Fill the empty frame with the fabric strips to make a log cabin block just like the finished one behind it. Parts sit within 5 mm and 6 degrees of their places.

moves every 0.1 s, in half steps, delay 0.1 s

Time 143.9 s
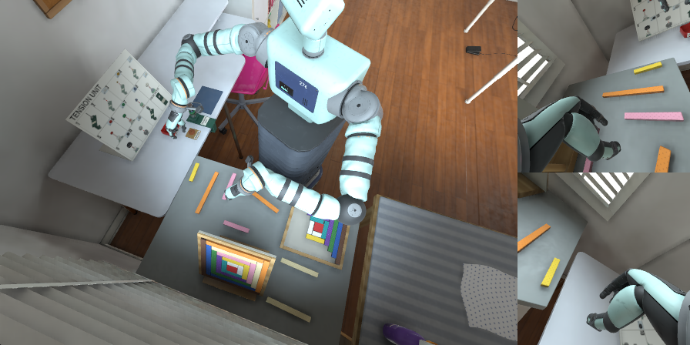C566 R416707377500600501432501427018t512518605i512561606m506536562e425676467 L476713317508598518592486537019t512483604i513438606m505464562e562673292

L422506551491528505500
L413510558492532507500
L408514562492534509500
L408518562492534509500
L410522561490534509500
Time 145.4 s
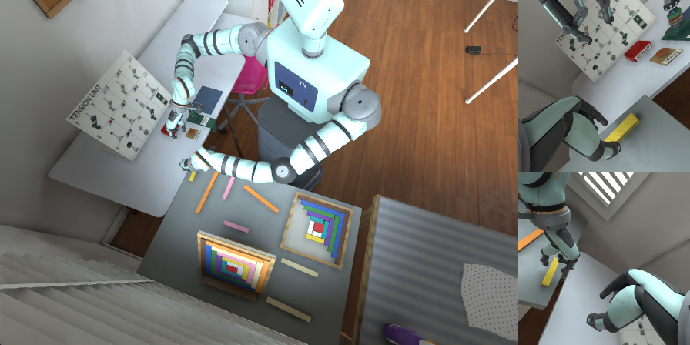C566 R416707377500600501432501427018t512518605i512561606m506536562e425676467 L427734347500600500597500478019t512483604i513438606m505464562e520681326

hold
hold
L506508500498498501500t500496500i500506500
L507516502
L506512505t500496501i500506500
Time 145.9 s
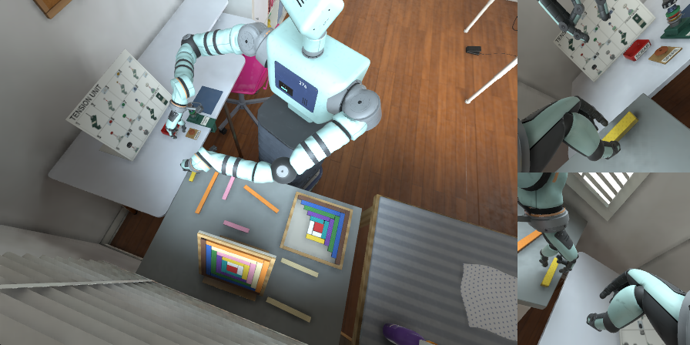C566 R416707377500600501432501427018t512518605i512561606m506536562e425676467 L427736348500600500598500478014t512480604i513442606m505464562e521682326

L504506501t500496501i500506500
Lt500496500i500506500
L504498501t500494500i500506500
L504496501t500494500i501507500
L506490498t501496499i501504499
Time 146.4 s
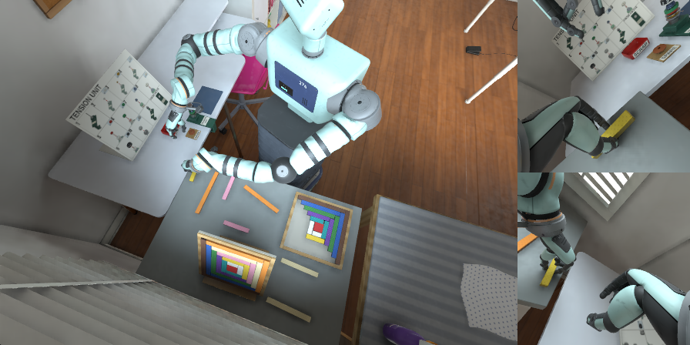C566 R416707377500600501432501427018t512518605i512561606m506536562e425676467 L427737348500600499598500478007t512476605i513448606m505464562e521683327

L513472494t501493498i501508497m500500498
L526456490t501489496i502512495m500500497
L554448477499502498500t501488496
L579448463m500500497
L595456454501502497500
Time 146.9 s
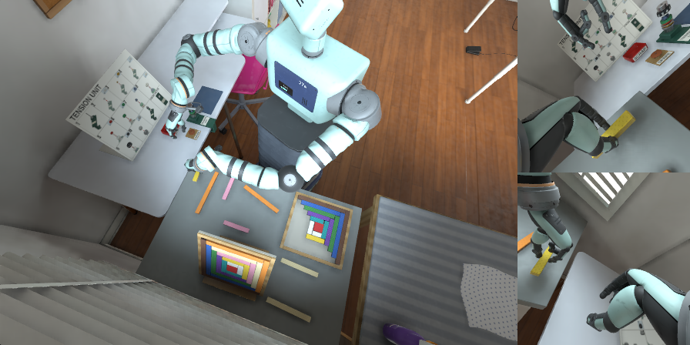C566 R416707377500600501432501427018t512518605i512561606m506536562e425676467 L438727343500600499597499478006t513475605i513450605m505463559e530681314

L604466451501502496500t501489497m500500497
L608474450
L609478447500504494500
L609482447500504494500m500500498
L609488447
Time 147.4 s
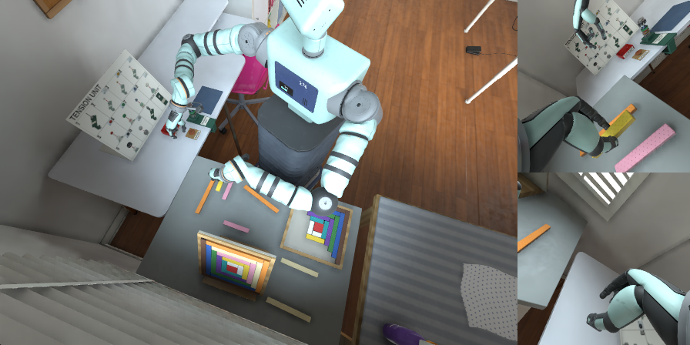C566 R416707377500600501432501427018t512518605i512561606m506536562e426676468 L466720329503600498597497476006t513475604i513450605m505463556e556679297

L611490447501502496500
L611492447500504494500m500500498
L609496447498504494500
L609498447499502496500
L609502447501502496500m500499499
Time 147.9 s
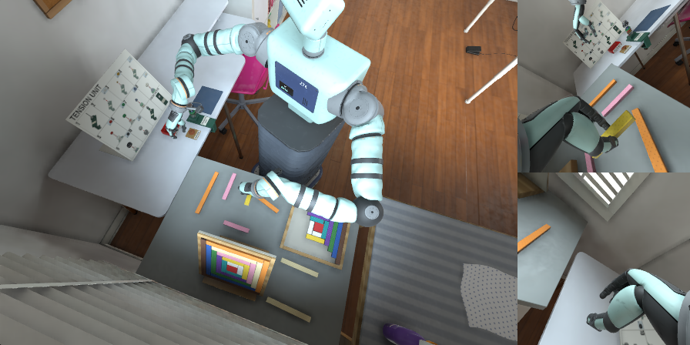C566 R416707377500600501432501427018t512518605i512561606m506536562e425676468 L496719314506600497596494474006t513475604i513450605m505463554e586672291

L609504447500504494500
L609506447
L609510447499502496500
L607516448499502496500
L604520451499504496500
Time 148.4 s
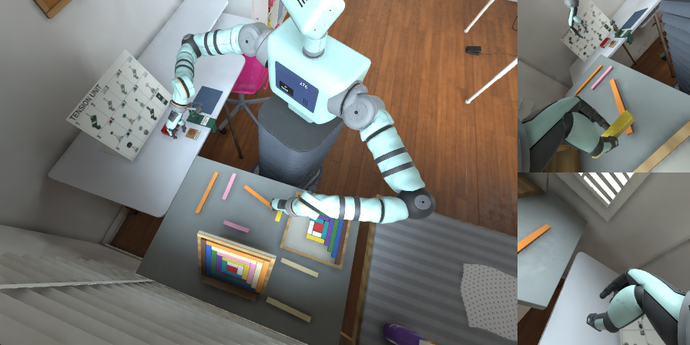C566 R416707377500600501432501427018t512518605i512561606m506536562e425676467 L525722300509600497595490471006t513475604i513450605m505462553e614659296

L589526456499502496500
L571530466499502496500
L547528477
L527526487
L511516496499500498500
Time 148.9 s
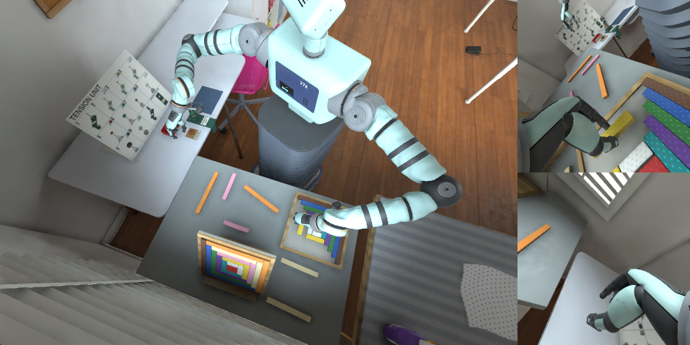C566 R416707377500600501432501427018t512518605i512561606m506536562e425676467 L542730292511599496595489470006t513475604i513450605m505462553e623654301

L504506501
hold
hold
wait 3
L499496503
hold
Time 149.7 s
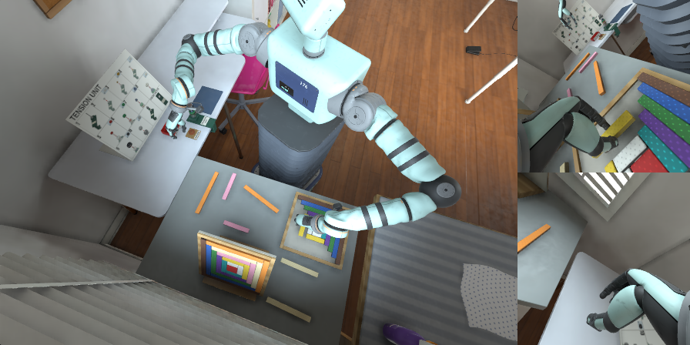C566 R416707377500600501432501427018t512518605i512561606m506536562e425676467 L542731291511599496595488470006t513475604i513450605m505462553e623654301

L499498504
hold
L501496502
L501498502t501492498i501508498
L501508502496496501500t500497499i500503499
L501518502494494502500t500501500i500499500
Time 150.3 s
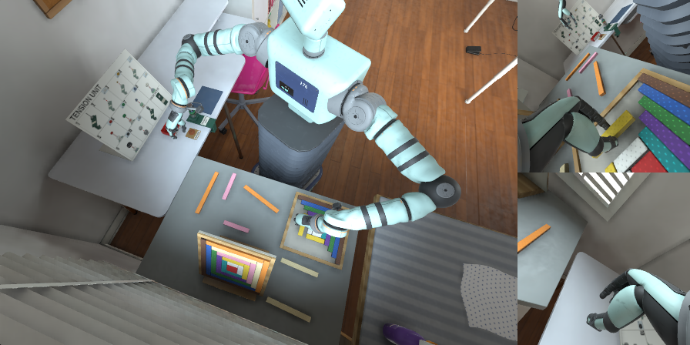C566 R416707377500600501432501427018t512518605i512561606m506536562e425676467 L542732292511599496595488470007t513475604i513449606m505462553e623655301

L501514504t500501500
L502506506499498498500t500502500i500498500
L498498507495500483500t500502500i500498500
L497492505491500471500t500506500i500493500m500500501
L508490498492500480500t500507500i499492500m500499503
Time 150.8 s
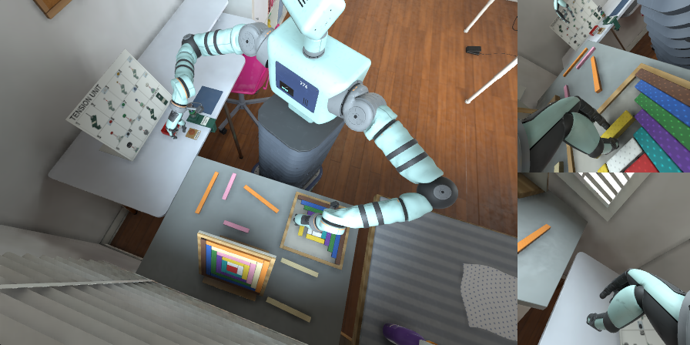C566 R416707377500600501432501427018t512518605i512561606m506536562e425676467 L542734293519598492594479473011t512478605i513447606m505462553e620657299

L522492495t500504500m500501505
L529492497499500498500m500500505
L528490496
L518492497t500499500m500500502
L508494500m500500502
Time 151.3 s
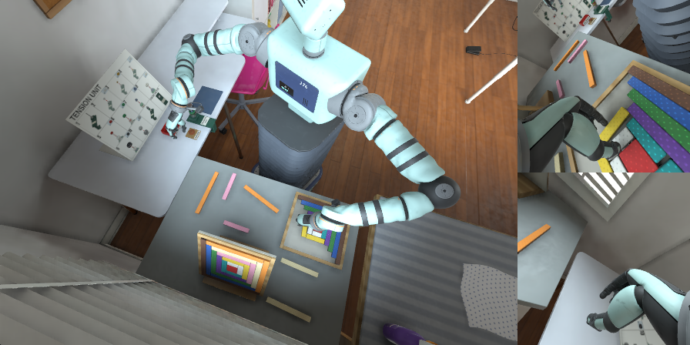C566 R416707377500600501432501427018t512518605i512561606m506536562e425676467 L548733291525596489592473474020t512483605i512439606m505462559e622653300

L499490503
L493482504m500500502
L486464502500494500500
L477450501501486502500
L454448500502470506500m500500501
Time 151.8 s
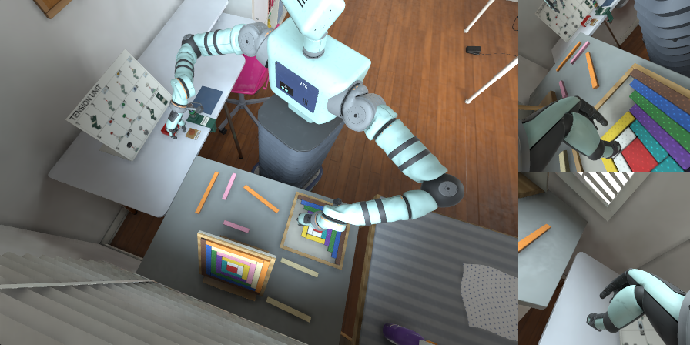C566 R416707377500600501432501427018t512518605i512561606m506536562e425676467 L546727291526596490593473477019t512482605i512439606m505463561e622650300

L429454499503454510500
L416466499501446510500m500501501
L411478498499444511500
L409486497498442513500
L411492498497442511500
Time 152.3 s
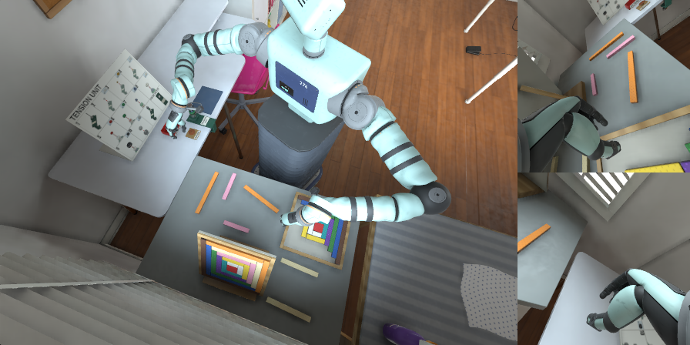C566 R416707377500600501432501427018t512518605i512561606m506536562e425676467 L525718291520598501596480520018t512482605i512439606m505464562e609658294

L412498500497442511500
L410504501495440512500
L410510499493440511500
L412516500492442509500
L410522501492442509500
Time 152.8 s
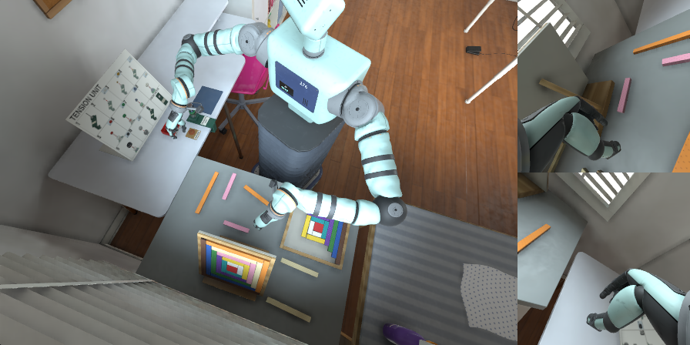C566 R416707377500600501432501427018t512518605i512561606m506536562e425676467 L500720290508600506572490569018t512482605i512439606m505464562e584672290

L412528500490444509500
L423538503490450507500
L440544504491460505500
L463540501494474502500
L484534501498486501500
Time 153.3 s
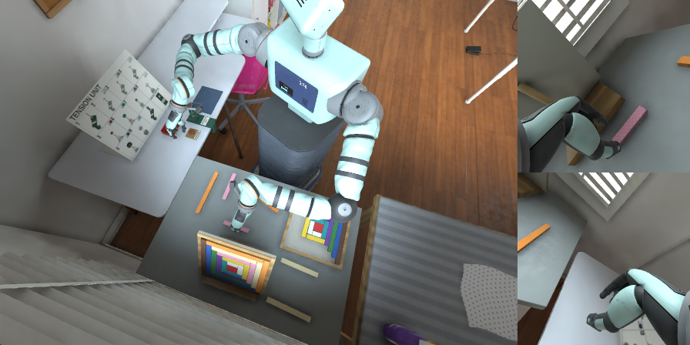C566 R416707377500600501432501427018t512518605i512561606m506536562e425676467 L479730290501600501535499594018t512482605i512439606m505464562e560682297

L496520501
L503508501
L504502499498500501500
hold
L503498501
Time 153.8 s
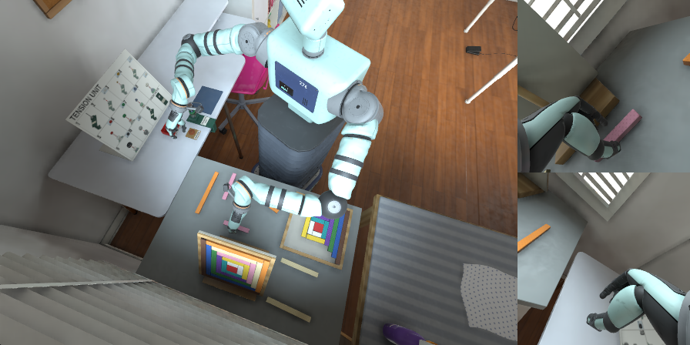C566 R416707377500600501432501427018t512518605i512561606m506536562e425676468 L477734289501600500531500595018t512482605i512439606m505464562e558684298

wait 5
L504496499
hold
L503498501
L503498501
hold
L503502501t500495500i500507500
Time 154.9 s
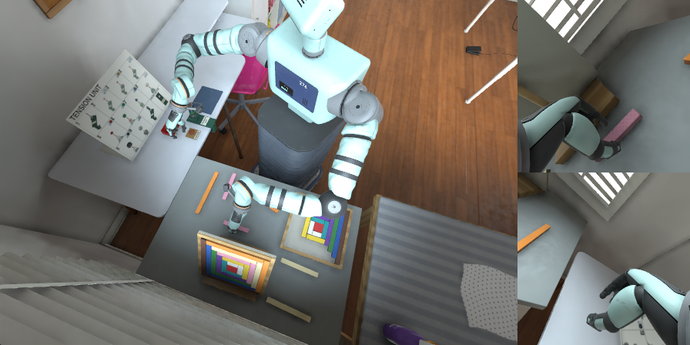C566 R416707377500600501432501427018t512518605i512561606m506536562e425676467 L477734289501600500531500595018t512482605i512439606m505464562e559684298

L503514501501500502500
L502516499t500495500i500508500
L502510499t500495500i501508500
Lt500496500i501508500
L503498501t500496500
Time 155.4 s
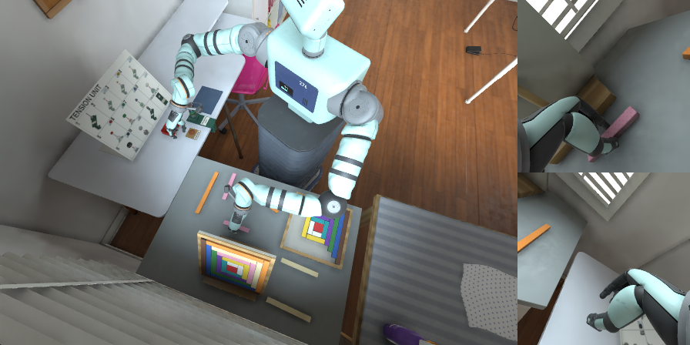C566 R416707377500600501432501427018t512518605i512561606m506536562e425676467 L477737289500600500531500595007t513476605i513449607m505464562e559685299

Lt500497499i501506498
Lt501492498i502510496m500500498
L508484500502500499500t501488496i502513495m500500497
L516460497i502511496
L537442491m500500497e530470476
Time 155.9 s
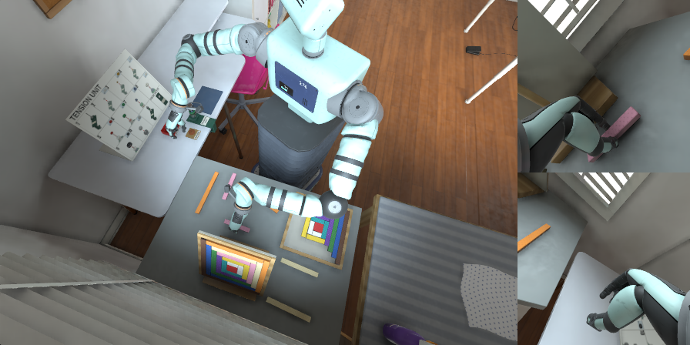C566 R416707377500600501432501427018t512518605i512561606m506536562e425676467 L479733289500600501531499595006t513476605i513451606m505464560e560684298

L564436484502500499500t501489497
L592444478506500498500m500500497
L611456474506500498500
L619470472506500498500
L621480471508500498500m500500497
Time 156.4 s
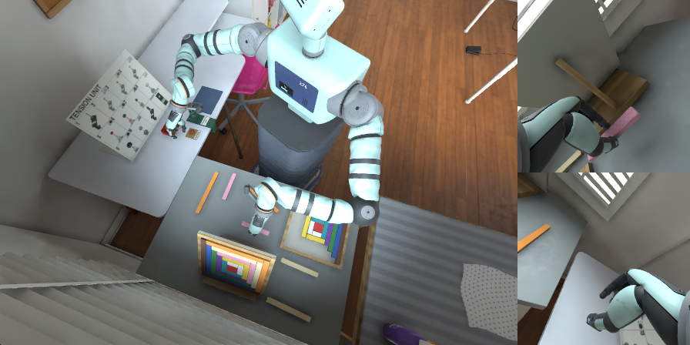C566 R416707377500600501432501427018t512518605i512561606m506536562e425676468 L503721283500600504532496595006t513476604i514450606m506464556e585674291

L623490470507500496500
L623498470505500496500
L623506470505500496500
L621516471505498496500t502489497m500499499
L607526475506498498500
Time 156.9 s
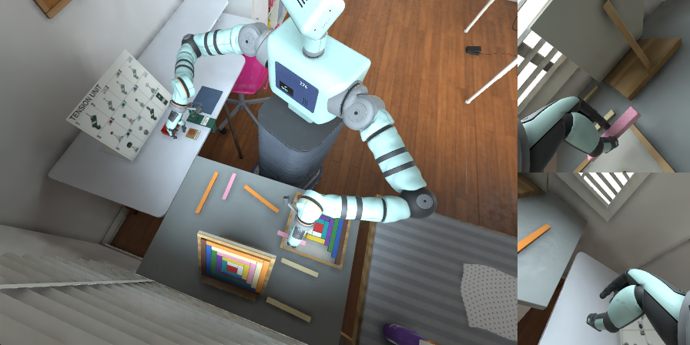C566 R416707377500600501432501427018t512518605i512561606m506536562e425676467 L536722275503600509531490595006t513476604i514450606m506463554e616658297

L590532479504500499500
L562536485503500497500
L536534493
L516524497
L504512501
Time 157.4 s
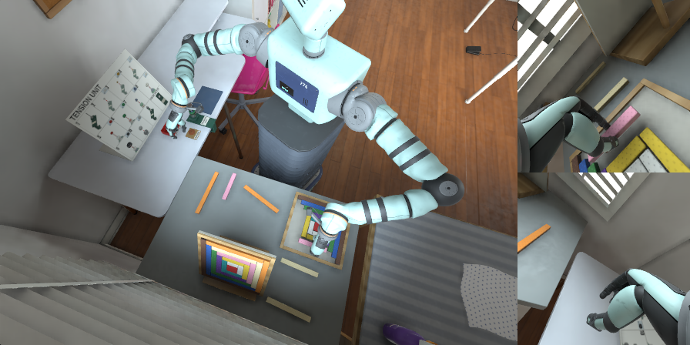C566 R416707377500600501432501427018t512518605i512561606m506536562e425676467 L551731271504599512531487594006t513476604i514450606m506462553e624653301

hold
hold
hold
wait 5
L503506501t501494498i501506498
L504514501497498499500t500499500i500501500
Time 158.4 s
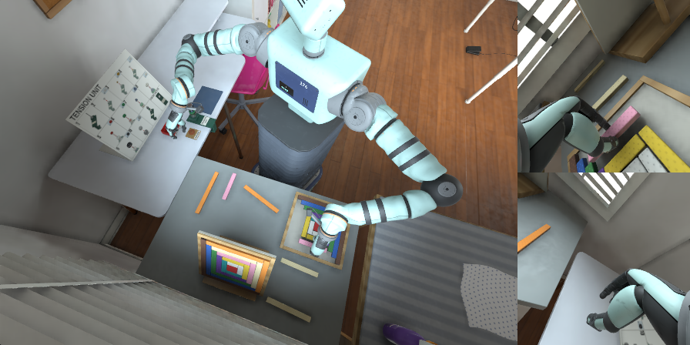C566 R416707377500600501432501427018t512518605i512561606m506536562e425676467 L551732271504599512531487594006t513476604i514450606m506462553e624655301

L504512499t500501500i500499500
L504506499501498497500t500502500i500498500
L502500499517498493500t500502500i500498500
L498494501529500491500t500503500i500497500
L500490508521502494500t500507500i499490499m500500502
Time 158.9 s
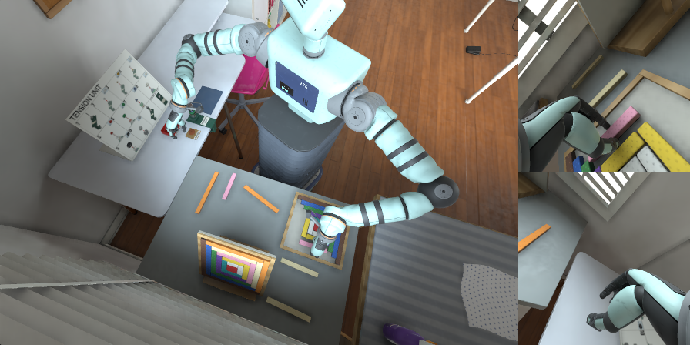C566 R416707377500600501432501427018t512518605i512561606m506536562e425676467 L552735271508598519529479594011t513478605i514448606m506462553e622656300

L506490519t500506500i499491499m500501506
L510490524t500502500m500502506
L511492524i500498500m500501506
L507494517
L502492508m500499503
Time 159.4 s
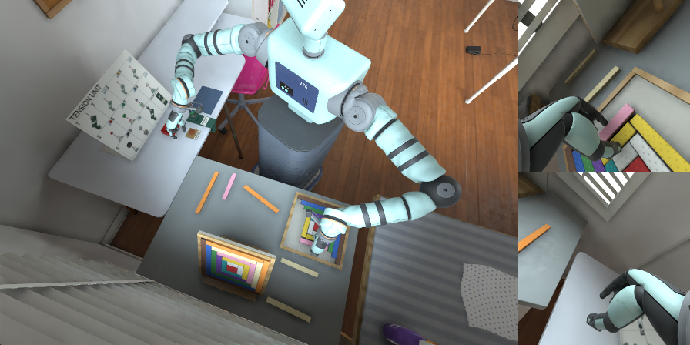C566 R416707377500600501432501427018t512518605i512561606m506536562e425676467 L554733276510596525529473592019t513483605i513438605m506464560e623653301

L500488500
L496480495
L488466502500504500500
L478454515498512501500
L452450536495526504500
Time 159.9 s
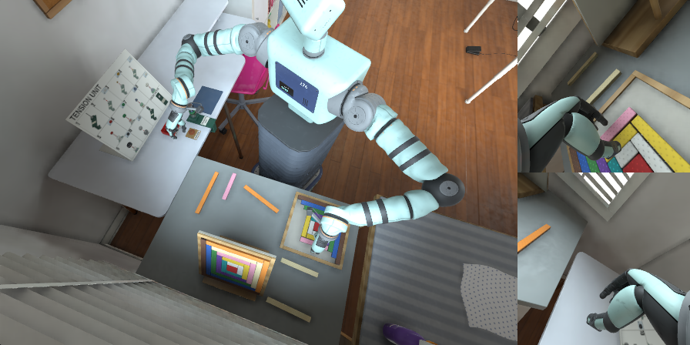C566 R416707377500600501432501427018t512518605i512561606m506536562e425676467 L552728276510596525531473591019t513483605i513439605m506463562e623650300

L426456552495538504500
L410466561493548504500e454534474
L404474567494552506500
L400482571494552508500
L400490571494552508500
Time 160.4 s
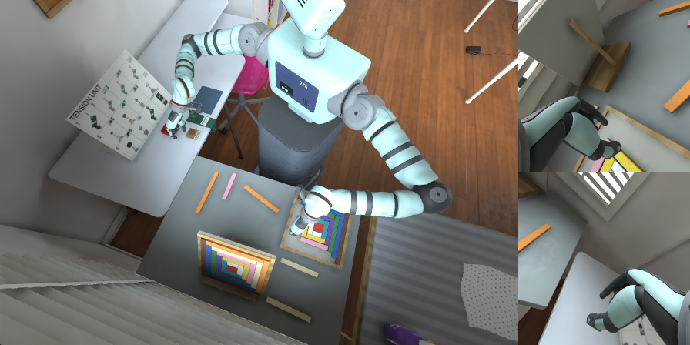C566 R416707377500600501432501427018t512518605i512561606m506536562e425676467 L529718291514598514566480572019t513483605i513439605m506463562e610659294

L400494571494554508500
L402498570497554509500
L402502570497552511500
L402506568499552511500
L404510567499552511500
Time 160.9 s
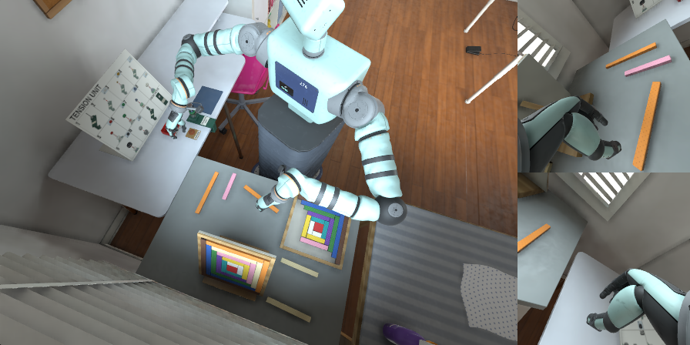C566 R416707377500600501432501427018t512518605i512561606m506536562e425676467 L502719310511599503594489532019t513483605i513439605m506463562e587674291

L404516567499552511500
L404522567501552510500
L407528564501550510500
L422534553501544510500
L440538542502534508500
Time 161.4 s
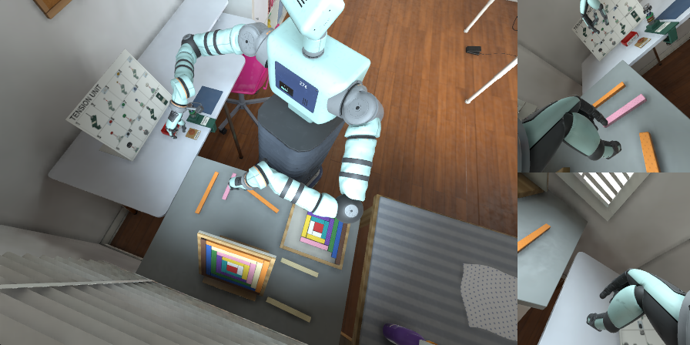C566 R416707377500600501432501427018t512518605i512561606m506536562e425676467 L475725328503600499599497483019t513483605i513439605m506463562e563684297

L462534526504520505500
L481530512501510504500
L495520504501504504500
hold
L504500499
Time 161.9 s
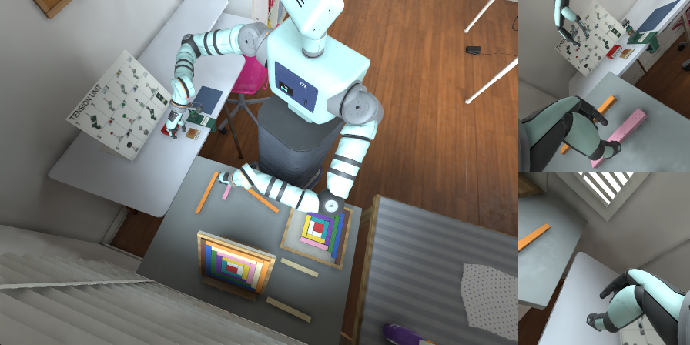C566 R416707377500600501432501427018t512518605i512561606m506536562e425676467 L467733333500600500595500469019t513483605i513439605m506463562e558688301

L502498499500500500500
hold
hold
hold
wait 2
L506498498
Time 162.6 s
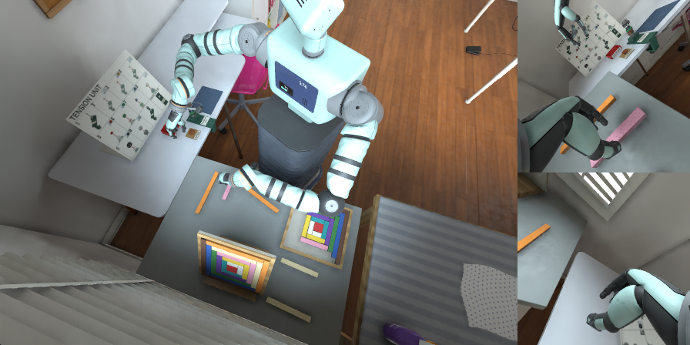C566 R416707377500600501432501427018t512518605i512561606m506536562e425676467 L467733333500600500595500469019t513483605i513439605m506463562e558688301

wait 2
L503496501
hold
L502498499t500497500i500503500
L502510499t500495500i500505500
L502520499
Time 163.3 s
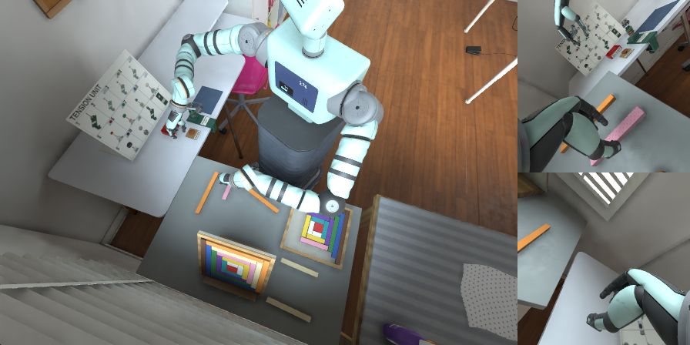C566 R416707377500600501432501427018t512518605i512561606m506536562e425676467 L467734332500600500595500469015t513480605i513441605m506463562e559688301

L502516499t500495500i500505500
L502508499t500496500i500505500
Lt500496500i500505500
Lt499496500i500505500
Lt499499500i500502500
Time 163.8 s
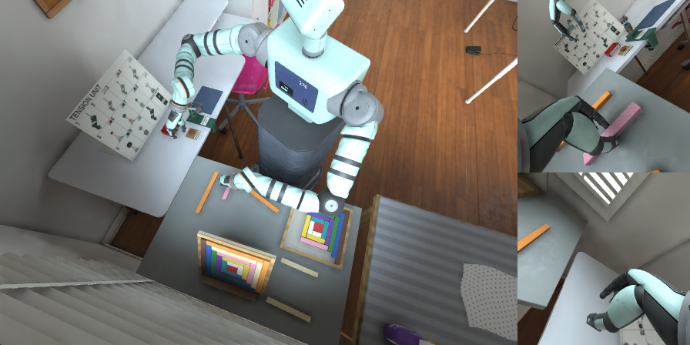C566 R416707377500600501432501427018t512518605i512561606m506536562e425676467 L467737332500600500595500469007t513475605i513447606m506463562e559690302

L504490499t500496499i501505499m500500499
L510472497497500499500t501492497i501508497m500500497
L520454492t501489496i501511496
L544444478499500498500m500500497
L565442465t501489497i502511497m500500497
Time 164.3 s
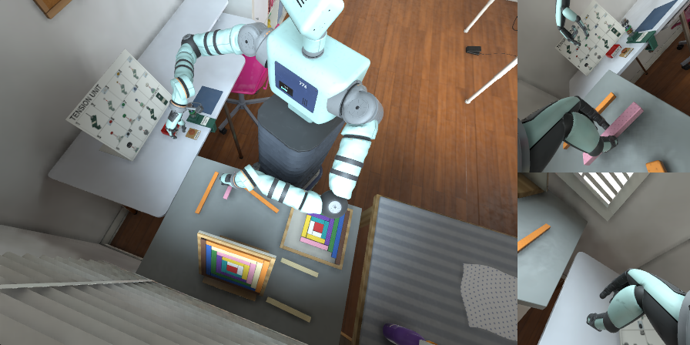C566 R416707377500600501432501427018t512518605i512561606m506536562e425676467 L472729330501600499595499469005t513474604i513449605m506463559e563685297

L585450455499500496500
L595462450498500494500m500500497
L599472447500500494500
L601480446500500494500e598462491
L601488446498500494500m500500498
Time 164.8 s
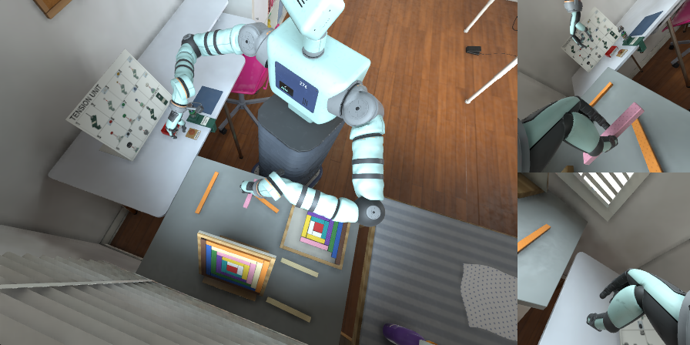C566 R416707377500600501432501427018t512518605i512561606m506536562e425676467 L496720316504600498595496469005t513474604i513449606m506463556e587673291

L602494445498502494500
L602500445500502494500
L602508443500500494500m500499498
L600514444498500494500
L595522448498500494500
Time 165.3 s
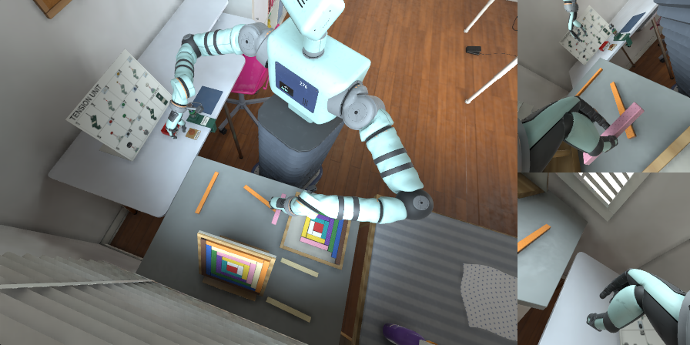C566 R416707377500600501432501427018t512518605i512561606m506536562e425676467 L524721301508600497595491469006t513474604i513449606m506462553e613660295

L581530456498500494500
L563534468
L542534479499500496500
L520528490
L508516498
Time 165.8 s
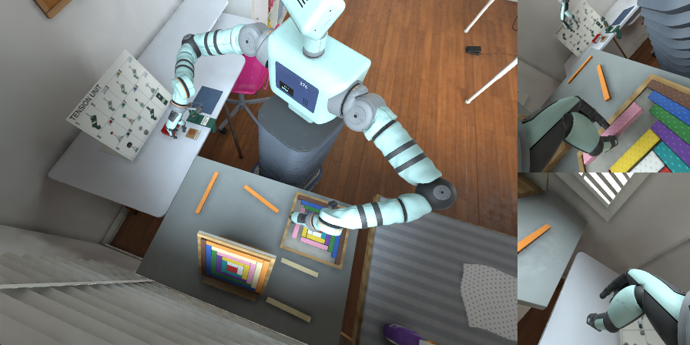C566 R416707377500600501432501427018t512518605i512561606m506536562e425676467 L538730292511599496594488469006t513474604i513449606m506462553e621657299

L503506501
hold
hold
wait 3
L499496503
hold
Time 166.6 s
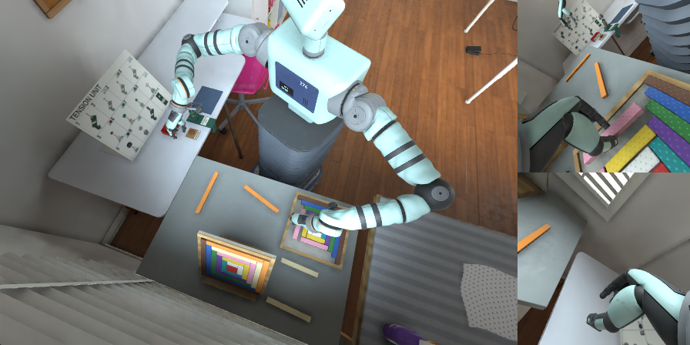C566 R416707377500600501432501427018t512518605i512561606m506536562e425676467 L539731292512599496594488469006t513474604i513449606m506462553e621658299

Lt502489497
hold
hold
L501510504499494503500t501495499i501506498
L502518506497490503500t499500500i500501500
